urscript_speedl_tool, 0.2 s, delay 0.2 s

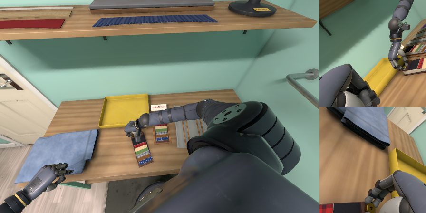R -177 749 346, 0 100 0, -98 0 19, 12, tips 14 33 124, 24 59 125, 6 61 126, -10 41 57, -21 41 52. L -400 605 104, 22 87 44, -40 49 -77, 0, tips 21 -44 80, 18 -48 125, 6 -44 75, -10 -40 66, -22 -38 60. Base. Head -42 52. Camera 795, 0 79 62, 100 0 0

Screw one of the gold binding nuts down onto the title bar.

speedl(in_tool([0.004, -0.001, 0.000, -0.02, 0.01, 1.49]), a=5) # right
rq_move(255) # right
set_thumb([0.000, 0.000, 0.000]) # right
set_index([0.000, 0.000, 0.000]) # right
set_middle([0.000, 0.000, 0.000]) # right
set_ring([0.002, 0.009, -0.004]) # right
set_little([-0.004, 0.004, -0.008]) # right
speedl(in_tool([0.000, 0.000, 0.000, 0.00, 0.00, 0.00]), a=5) # left
rq_move(255) # left
set_thumb([0.000, 0.000, 0.000]) # left
set_index([0.000, 0.000, 0.000]) # left
set_middle([0.000, 0.000, 0.000]) # left
set_ring([0.000, 0.000, 0.000]) # left
set_little([0.000, 0.000, 0.000]) # left
set_base([0.000, 0.000, 0.00])
set_head([0.00, 0.00])
